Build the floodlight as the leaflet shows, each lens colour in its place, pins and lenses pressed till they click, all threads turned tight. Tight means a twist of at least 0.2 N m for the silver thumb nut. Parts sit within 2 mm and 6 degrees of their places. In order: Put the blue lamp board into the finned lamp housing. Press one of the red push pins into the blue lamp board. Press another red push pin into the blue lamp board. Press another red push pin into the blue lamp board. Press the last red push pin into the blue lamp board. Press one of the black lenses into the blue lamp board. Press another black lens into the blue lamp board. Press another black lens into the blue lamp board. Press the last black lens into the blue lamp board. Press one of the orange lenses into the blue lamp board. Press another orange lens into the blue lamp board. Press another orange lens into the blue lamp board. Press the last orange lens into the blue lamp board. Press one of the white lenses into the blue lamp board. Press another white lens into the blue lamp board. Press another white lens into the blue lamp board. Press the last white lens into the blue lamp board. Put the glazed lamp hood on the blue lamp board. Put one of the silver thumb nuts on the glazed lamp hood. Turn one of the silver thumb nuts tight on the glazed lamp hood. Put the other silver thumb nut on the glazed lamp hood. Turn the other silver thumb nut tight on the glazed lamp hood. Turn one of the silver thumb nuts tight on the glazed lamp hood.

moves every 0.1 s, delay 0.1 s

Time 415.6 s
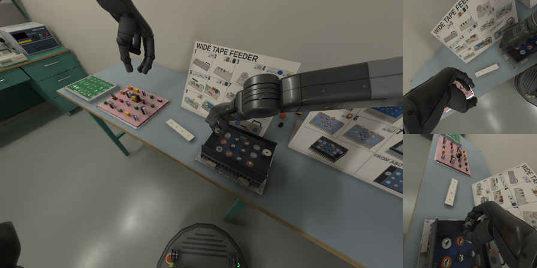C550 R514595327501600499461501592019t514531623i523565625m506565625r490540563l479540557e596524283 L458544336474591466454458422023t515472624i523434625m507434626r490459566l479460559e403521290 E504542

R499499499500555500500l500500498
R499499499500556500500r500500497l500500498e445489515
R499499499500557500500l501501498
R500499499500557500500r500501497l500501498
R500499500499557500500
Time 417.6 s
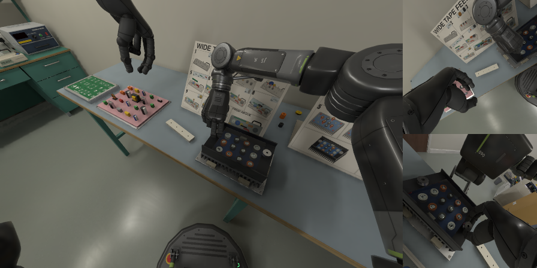C550 R514595328500600500461500408019t515531624i524565625m506565625r490542556l479541551e572536298 L458544336474591466454458422023t515472624i523434625m507434626r490459566l479460559e403521290 E504542

R501499498500556501500
R501499498500557500500
R501499498500557500500
R500499498501556500500
R500499498501549501500
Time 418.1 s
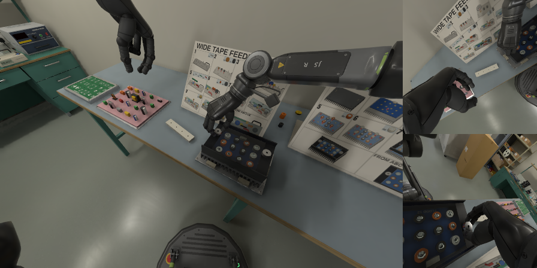C550 R514595327501600500401501483019t515531624i524565625m506565625r490542556l479541551e593527286 L458544336474591466454458422023t515472624i523434625m507434626r490459566l479460559e402521290 E504542

R500499498501539500500
R500499499500525500500
R500499499500512499500t504509497r500501499
hold
hold
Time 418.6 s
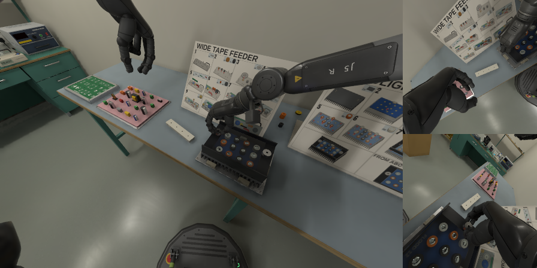C550 R514595327500600499409500541019t514531624i524564625m506565625r490542556l479541551e590509277 L458544336474591466454458422023t515472624i523434625m507434626r490459566l479460559e403521290 E504542

hold
R500499499501501500500t502506499i499497499m500497499
R500499499501502500500t500502500i500499500m500499500
R500499499500503500500t500499500i500501500m500501500
Rt500499500i500501500m500502500
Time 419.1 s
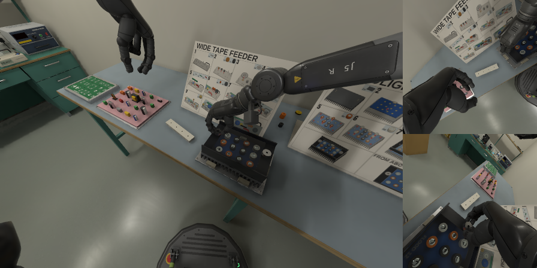C550 R514595327500600500409500542020t515530624i523565625m506565625r490543556l479541551e589508277 L458544336474591466454458422023t515472624i523434625m507434626r490459566l479460559e403521290 E504542

R500499499500495500500t500498500i500502500m500502500
R500499499500485500500t500498500i500503500m500503500
R501499500500469500500t500497500
R502499500500455500500i500501500m500502500e514551524
R502499501500447500500r500499502l500499502
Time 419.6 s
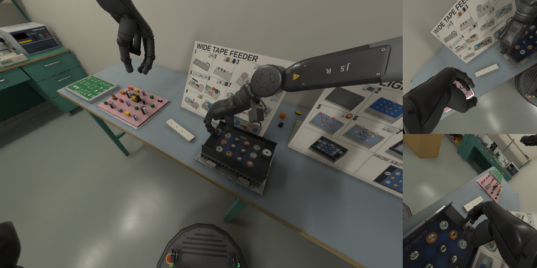C550 R514595327501600500403501524026t515527624i524568625m506568625r490543556l479541551e594516280 L458544337474591466454458422023t515472624i523434625m507434626r490459566l479460559e403521290 E504542

R500499500500446501500t500498500i500501500m500501500r500498504l500499503
R499499499500445501500
R499499499500446500500r500499506l501499505
R499499499500445500500
R499499499500445499500l500499504
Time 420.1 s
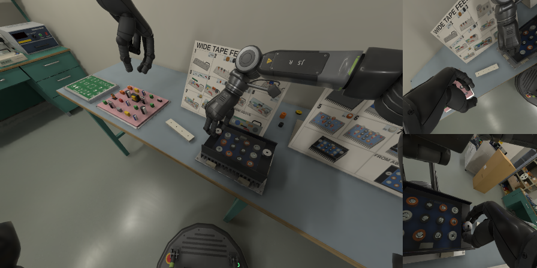C550 R514595328499600500424500435030t515524624i524569625m506570625r490541560l478540555e585534293 L458543336474591466454458422023t515472624i523434625m507434626r490459566l479460559e403521290 E504542

R500500499501445499500r500500502e448506515
R500499499501446499500r500500502l500500502
R500499498501445499500
R500499498500446499500
R500499499501445499500r500499501e469490499
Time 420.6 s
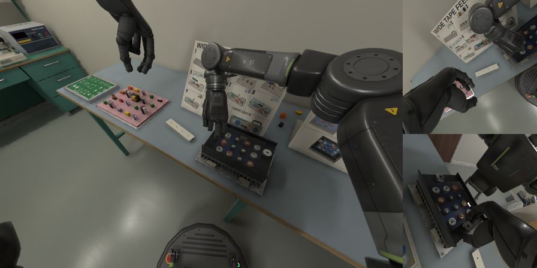C550 R514595328499600500509500400030t515524624i524569625m506570625r490541565l478539559e562538300 L458543336474591466454458422023t515472624i523434625m507434626r490459566l479460559e403521290 E504542

R500499499501446499500
R501499498501446499500
R501499498500446500500
R500498498500445500500e500481494
R500498498500447500500e502468488
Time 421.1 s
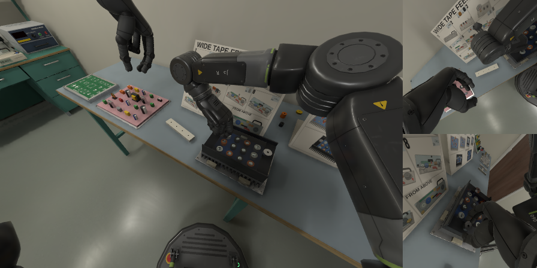C550 R513595327499600500587500451030t515524624i524569625m506570625r490540566l479539560e554532298 L458543336474591466454458422023t515472624i523434625m507434626r490459566l479460559e403520290 E504542

R501499498500446500500e507467487
R502500498500446500500
R502499498500446500500
R501499498500446500500
R501498498500446500500
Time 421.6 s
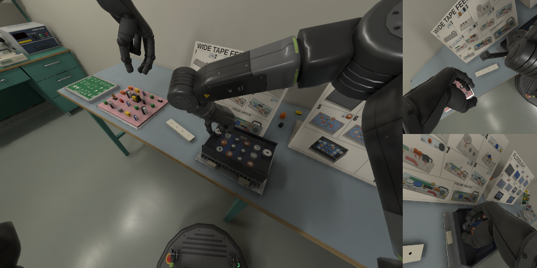C550 R513595327500600500591500542030t515524624i524569625m506570625r490540566l479539560e561521294 L458544336474591466454458422023t515472624i523434625m507434626r490459566l479460559e403521290 E504542

R501499498500446501500
R502499499500446501500
R502499499500446500500
R502499499500446500500
R502499499500447501500
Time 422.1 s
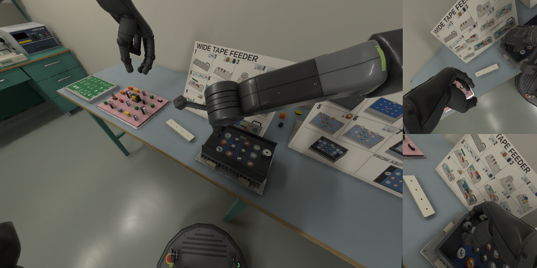C550 R513595327501600499517500599030t515524624i524569625m506570625r490540566l479539560e583521289 L458544336474591466454458422023t515472624i523434625m507434626r490459566l479460559e403521290 E504542

R502499499500450501500
R502499500500454501500
R501499501500460501500
R501499501500467501500e515511494
R501499500500476500500
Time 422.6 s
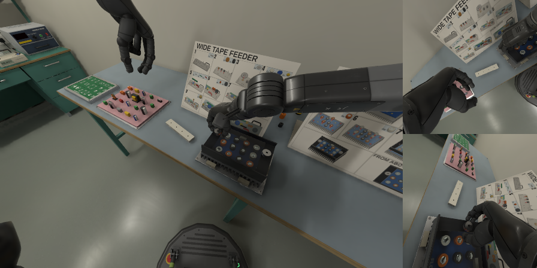C550 R514595327500600500438500578030t515524624i524569625m506570625r490540566l479539560e601529282 L458544337474591466454458422023t515472624i523434625m507434626r490459566l479460559e403521290 E504542

R501499500500488500500
hold
hold
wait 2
R500499498
R500500498
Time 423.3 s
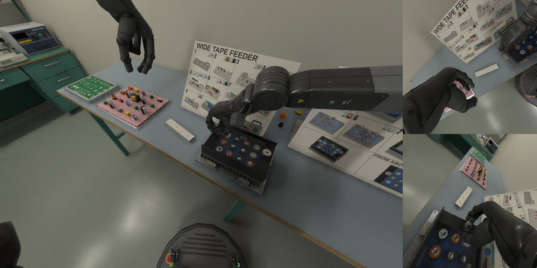C550 R514595327500600500422500563030t515524624i524569625m506570625r490540566l479539560e604531281 L458543336474591466454458422023t515472624i523434625m507434626r490459566l479460559e403521290 E504542

hold
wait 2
R500499499500499500500t500504500i500496500m500495500
R500499499500498500500
R500499499500497500500m500495500
Rt500503500i500496500m500500499
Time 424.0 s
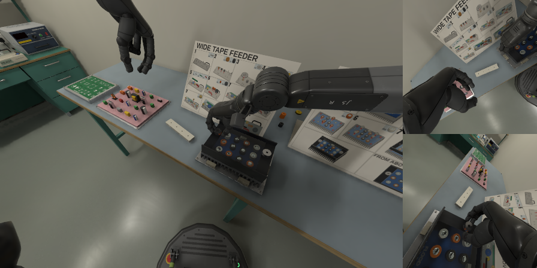C550 R514595327500600500422500562025t515527624i524567625m506567625r490540566l479539560e604532281 L458543336474591466454458422023t515472624i523434625m507434626r490459566l479460559e403521290 E504542

R500499499500502500500t500503500i500496500m500501499
R501499499500509500500t500503500i500501500m500501500
R500498499501518500500t501501500i500499500m500499500
R500499498500526500500t501505499i499497499m500496500r500501498l500500499
R500499498500536500500t501509497i499493498m500494498r500500497l501500497e484490507
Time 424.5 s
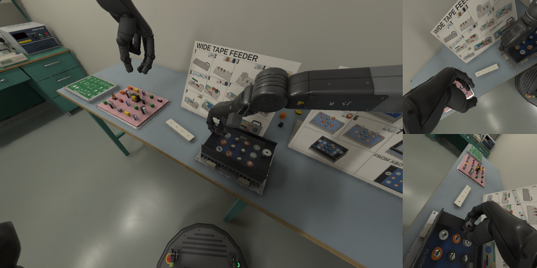C550 R514595327500600500429500570022t515530624i524566626m506567625r490540566l479539560e603530281 L458543336474591466454458422023t515472624i523434625m507434626r490459566l479460559e403521290 E504542

R500499499500545500500t501506499i499495499m500496499r500500497
R499499499500551500500t501505499i499495499m500495498r500500497l501500497
R499499499500554500500t501504499i499496499r500500497l500500498
R500499499500556499500r500500497l500500498e448486518
R500499499500557499500t501506498i499496499r500500497l500500498
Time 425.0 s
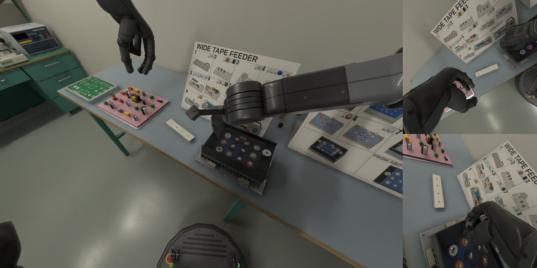C550 R513596327500600499498501600019t515531624i524564625m507566625r490540562l479539556e589524287 L458544337474591466454458422023t515472624i523434625m507434626r490459566l479460559e403521290 E504542

R500499499500557499500t501508498i499495499r500500497l500501498
R500499499500557500500t501505499i499497499m499497499l500501498e449500512
R500499499500556500500r499501498l500501498
R500499499500557500500t501505499i499496499m500496499l500501498
R501499499500556499500t501507498e467511507
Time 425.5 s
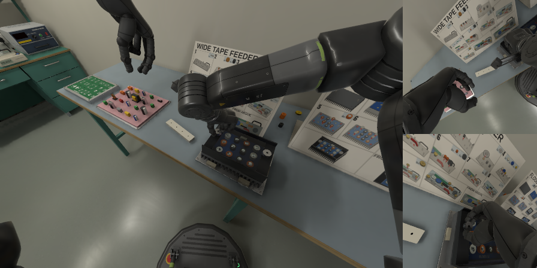C550 R513595327500600500583501556019t515531624i524565625m506566625r490540558l479541553e564522294 L458544336474591466454458422023t515472624i523434625m507434626r490459566l479460559e403521290 E504542

R501499499500556500500t501507498i499494498m500495498r500501499l500501499
R500499499500556500500t501508498e484523509
R501499499500556500500r500502499
R501499499500556500500
R501498499500556500500t500508498
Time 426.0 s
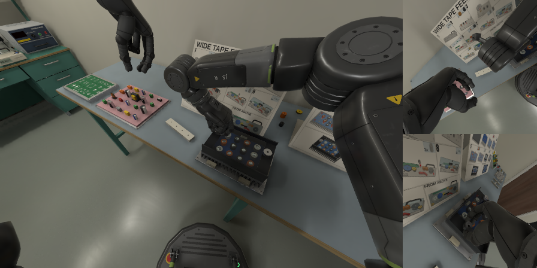C551 R513594327500600500592500461019t516531624i524564625m506565625r490542556l478542551e553530297 L458543336474590466454458422023t515472624i523434625m507434626r490459566l479460559e403520290 E504542

R501499499500556500500
R501499499500556501500t500507498m500496499
R501499498501556501500
R501499498500556500500t499506498i499495499m500497499
R501499498500556500500t499504498i499496499m500498499
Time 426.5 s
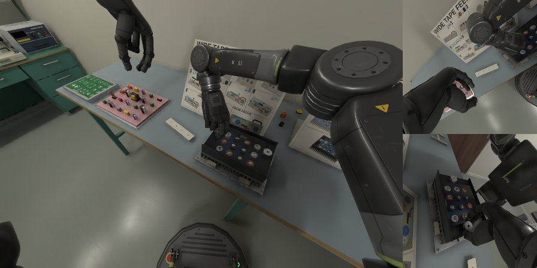C551 R513595327500600500517500402019t515531624i524564625m506565625r490543556l478542551e560536299 L458543336474591466454458422023t515472624i523434625m507434626r490459566l479460559e403520289 E504542

R501499499500556500500
R501498499500556500500t500505499
R501498499500556501500t500506499
R501498498501556501500
R501499498501557500500
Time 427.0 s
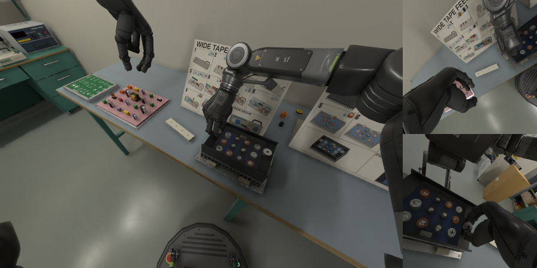C551 R514595327501600500427500431020t514530624i524564625m506565624r490543556l478542551e583533294 L458543336474591466454458422023t515472624i523434625m507434626r490459566l479460559e403520290 E504542

R500499499500557500500e529468471
R500499499500556501500t502507498m500496499
R500498499501548501500t503509498i499496499
R500499499501538501500i499495499
R500499500500524500500m500495499
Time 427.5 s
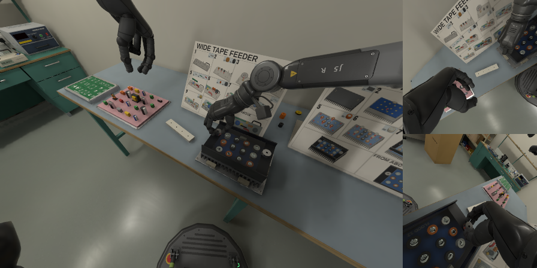C550 R514596327500600500402500521019t513531623i524564625m506566625r490543556l478542551e594517281 L458544336474591466454458422023t515472624i523434625m507434626r490459566l479460559e403521290 E504542

Rt503507498
Rt502505499i500497499m500497499
hold
hold
R500499499501501500500t501504499i499498499m500498499
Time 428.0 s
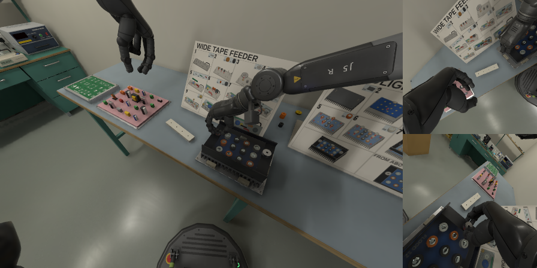C550 R514596327500600500409500541019t515530624i524564625m506565625r490543556l478542551e590509277 L458544336474591466454458422023t515472624i523434625m507434626r490459566l479460559e403521290 E504542

R500499499500503500500t500501500i500499500m500499500
R500498499500503500500t500499500i500501500m500501500
Rt500498500i500501500m500501500
R500499499500495500500t500498500i500502500m500502500
R501499499500486500500t500498500i500503500m500503500
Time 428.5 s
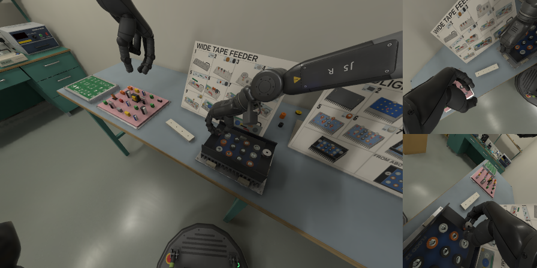C550 R514595327500600500410500543022t514529624i524565625m506566625r490543556l478542551e589507277 L458544336474591466454458422023t515472624i523434625m507434626r490459566l479460559e403521290 E504542

R501499499500469500500t500497500i500503500m500503500
R501499500500455500500i500503500r500499502l500499501
R501500501500448500500t501498500r500500504l501498503
R500499500500446501500t501498500r500499503l501497504
R499499499500445501500r500499506l501499505
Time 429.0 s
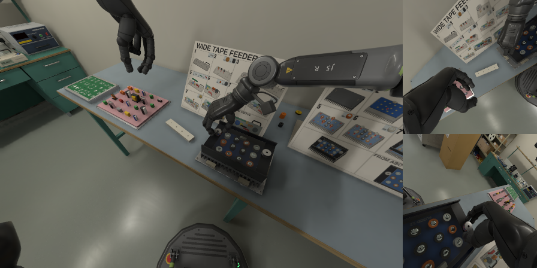C550 R514595327501600500401501488029t514525624i524569625m506569625r490542558l478541552e594527286 L458544336474591466454458422023t515472624i523434625m507434626r490459566l479460559e402521290 E504542

R499499499500445500500
R500499499500445499500r500499505l500500503
R500499499500446499500e449508518
R499499498500445500500l500500502
R499499499500446499500r500500501
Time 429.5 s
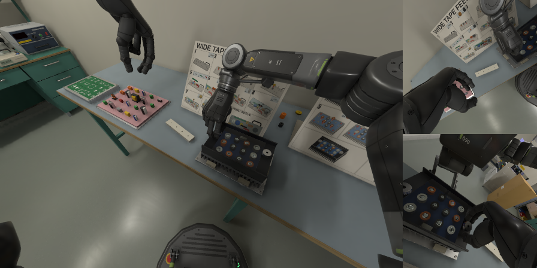C550 R514595328499600500454500411030t515524624i524569625m506569625r490540565l478539558e575537297 L458543336474591466454458422023t515472624i523434625m507434626r490459566l479460559e403521290 E504542

R500499498501445499500
R500499499501445499500e463495501
R500499498501446499500e469487498
R500499498501446499500
R501499498500445499500
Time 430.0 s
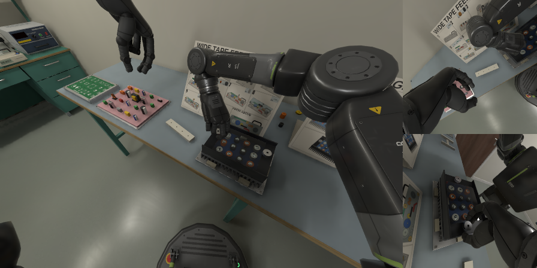C550 R513595327499600500545500411031t515524624i524569625m506569625r490540566l478539559e556536300 L458543336474591466454458422023t515472624i523434625m507434626r490459566l479460559e403521290 E504542

R501499499500446500500
R500499498500446500500e501482494
R500498498500446500500e505473490
R501498498500446500500e510472489
R502499498500446500500
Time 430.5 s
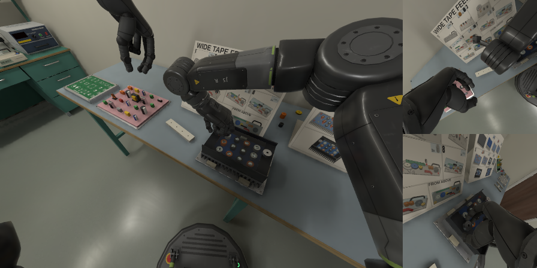C550 R513595327500600500599500487031t515524624i524569625m506569625r490540566l478539559e554527297 L458543336474591466454458422023t515472624i523434625m507434626r490459566l479460559e403521290 E504542

R502499498500446500500
R501499498500446500500
R501499498500446500500
R501499498500446500500
R502499498500446501500
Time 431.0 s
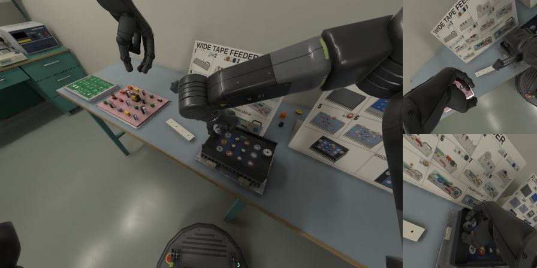C550 R513595327500600500568500574031t515524624i524569625m506569625r490540566l478539559e568520292 L458543336474591466454458422023t515472624i523434625m507434626r490459566l479460559e403520290 E504542

R502499499500446501500
R502499499500446500500
R502499499500447500500
R502499499500449501500
R502499500500452501500
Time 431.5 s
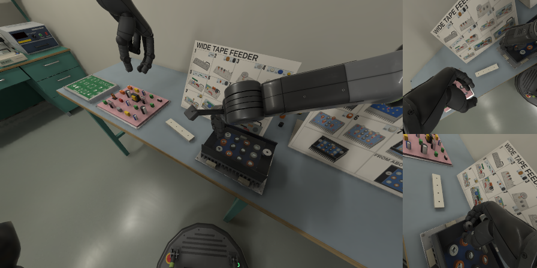C550 R513595326501600500480500598031t515524624i524569625m506569625r490540566l478539559e593525286 L458543336474591466454458422023t515472624i523434625m507434626r490459566l479460559e403521290 E504542

R502499501500459501500e522513490
R501499501500467501500
R500499500500478500500
R500499500500490500500
hold
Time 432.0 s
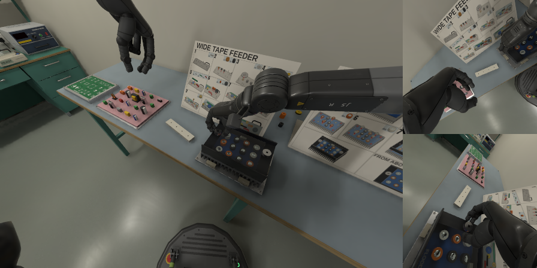C550 R514595327500600500424500565031t515524624i524569625m506569625r490540566l478539559e603532281 L458543336474591466454458422023t515472624i523434625m507434626r490459566l479460559e403521290 E504542

hold
hold
R501500498500499500500t500504500i499496500m500495500
R501500499500498500500
R501499499500497500500i500496500m500495500
Rt500503500i500496500m500501500
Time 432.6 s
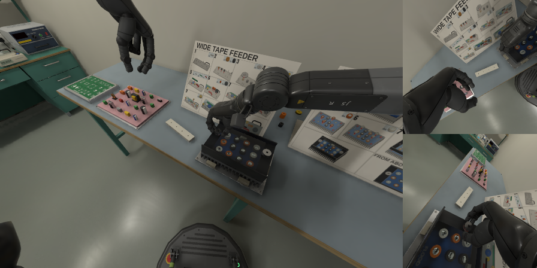C550 R514595327500600500421500562024t515527624i523566625m507566625r490540566l478539559e604532281 L458543336474591466454458422023t515472624i523434625m507434626r490459566l479460559e403521290 E504542

R501499499500502500500t500503500i500498500m500501500
R500499499500509500500t500503500i500501500
R500499498500518500500t500499500i500499500m500499500
R500500498500526500500t500503499i499496499m500497499r500500499
R500500499500536499500t501507498i499494499m500495498r500500497l501500498
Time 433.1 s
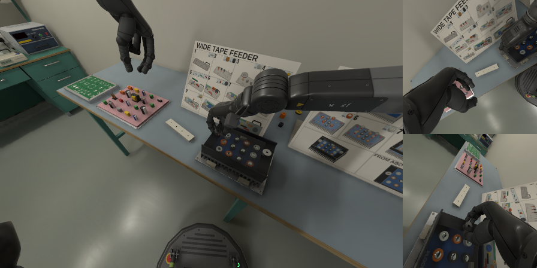C550 R514595327500600500432500573023t515529624i524566626m507567626r490540566l478539559e603531281 L458543336474591466454458422023t515472624i523434625m507434626r490459566l479460559e403521290 E504542

R500499499500544499500t501506499i499495499
R499499499500551500500r500500497l501500497
R499499499500555500500r500500497
R500499499500557500500t500505499l500500498
R500499499500557499500t501507498i499496499r500500497l500500498
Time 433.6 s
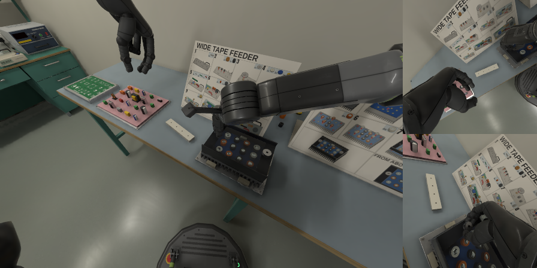C550 R513595327500600499508501600019t515530624i524564625m507566625r490540562l479539556e589524287 L458543336474591466454458422023t515472624i523434625m507434626r490459566l479460559e403521290 E504542

R500499499500556499500l500500498
R500499499500557499500t501505499r500501497l500501498
R500499499501557500500l500501498e457505510
R501499499500557500500t501505499r500501498l500501498e461505507
R501499499500556500500t501507498l500501498e464503504
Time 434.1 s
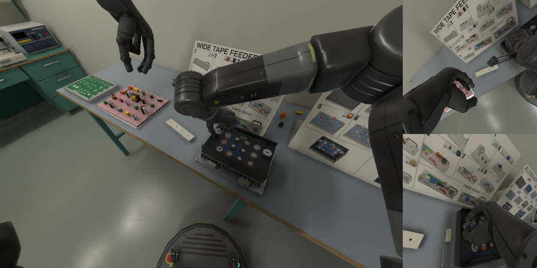C550 R513595327500600500588500547019t515531624i524564625m507566625r490541558l479541553e565523294 L458543336474591466454458422023t515472624i523434625m507434626r490459566l479460559e403521290 E504542

R500499499500556500500t501508498i499495499r499501498
R500499499500556500500t501509498m499496499l500501499e484525510 Le500502501
R501499499500556500500t501508498i499494498r499501499
R502499499500555500500i499493498r500501499
R501499499500555500500
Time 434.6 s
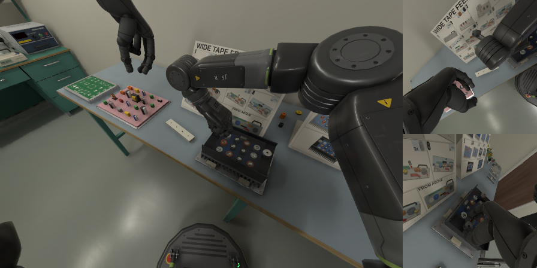C550 R513596327500600500587500451019t515531624i524565626m506566625r490542556l478542551e553531298 L458544336474591466454458422023t515472624i523434625m507434626r490459566l479460559e403521290 E504542

R501499499500556500500t500505498i499495498m500497499e507509502
R501499499500557501500t500504499r500501500
R501499499500556501500i499496499
R502499499500556501500m500498500
R501499499500556500500
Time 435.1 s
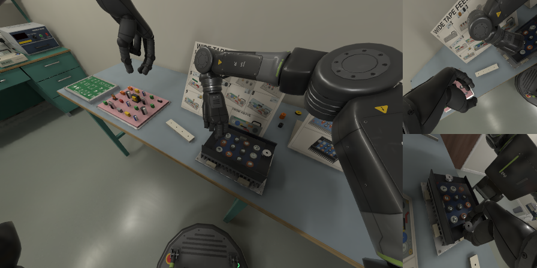C550 R514596328500600500507500400019t515531624i524565625m506565625r490543556l478542551e559536300 L458544336474591466454458422023t515472624i523434625m507434626r490459566l479460559e403521290 E504542

R501499498500556500500
R501499498500557500500
R501499498500556500500
R501499498500556500500
R501499499501556501500e537474473
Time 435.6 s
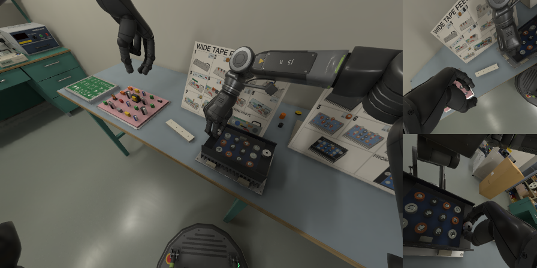C550 R514596328501600500420501440019t515530624i524564625m506565625r490543556l478542551e582533294 L458544336474591466454458422023t515472624i523434625m507434626r490459566l479460559e403521290 E504542

R500499499501556501500t501507498
R500499499500556500500t501508498i499496499m500498499
R500499499500549501500t501509498i499495499m500497499
R500499499501539501500m500496498
R500499499501524500500t502508498
